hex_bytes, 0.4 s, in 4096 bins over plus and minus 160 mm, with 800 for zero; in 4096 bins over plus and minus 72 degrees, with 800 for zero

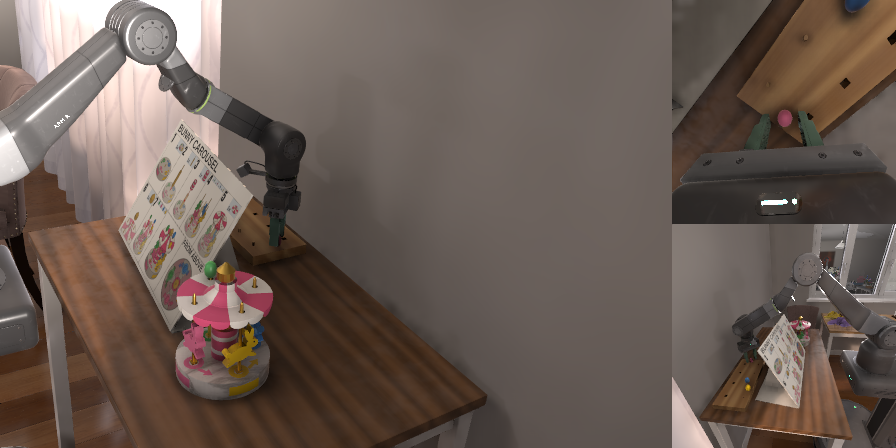R -61 720 1346, 0 100 0, 18 0 98, 40. Base. Camera 1570, 5 45 89, 99 -10 0

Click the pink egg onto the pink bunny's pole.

8047F9852800800800A35800800800
